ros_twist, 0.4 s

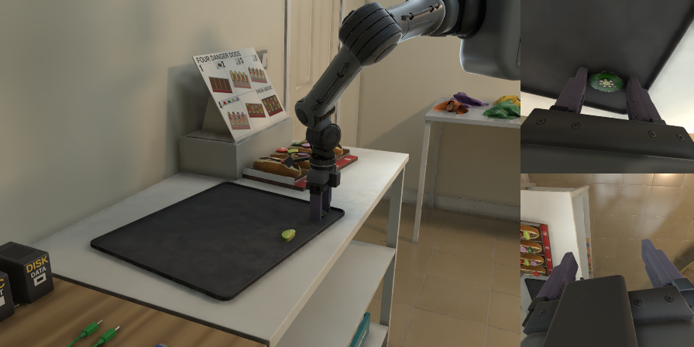R 391 -158 523, 0 0 -100, -50 -87 0, 94. L 76 517 17, 0 0 -100, 72 -70 0, 55. Base. Camera -1037 1004 529, 91 -26 -32, -28 -96 0

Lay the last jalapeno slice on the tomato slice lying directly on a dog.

right_twist: {linear: {x: 0.000, y: 0.000, z: 0.000}, angular: {x: 0.00, y: 0.00, z: 0.00}}
right_gripper: {position: 0.094}
left_twist: {linear: {x: 0.000, y: 0.000, z: -0.001}, angular: {x: 0.00, y: 0.00, z: 0.00}}
left_gripper: {position: 0.048}
cmd_vel: {linear: {x: 0.000, y: 0.000}, angular: {z: 0.000}}
